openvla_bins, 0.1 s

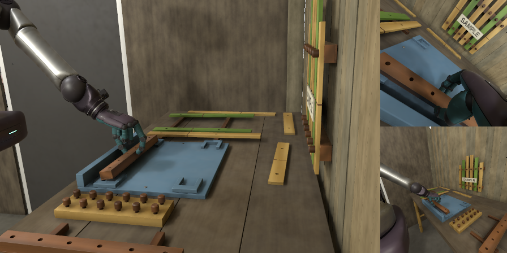R -167 68 1012, 23 95 21, 95 -16 -28, 28, tips 16 25 124, 23 68 125, 6 68 125, -10 43 56, -22 42 51. Base. Camera 362, -5 -96 -26

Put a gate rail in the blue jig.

129 130 128 131 126 137 35 128 128 128 128 128 128 128 128 128 128 128 128 128 128 128 128 128 128
